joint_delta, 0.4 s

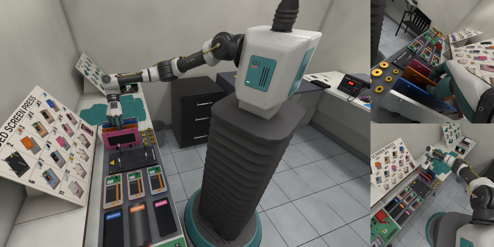R joints 15 59 56 105 -88 -94, 366 -534 120, 10 19 -98, 45 87 21, 12, tips 15 34 124, 24 61 125, 6 61 125, -10 40 66, -21 39 59. Torso joints 445. Base. Camera 660 215 702, -58 -55 -60, -70 71 3

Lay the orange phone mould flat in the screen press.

R499500499499501499490t500504500i500494500m500495500r500500499l499500501 B500500500
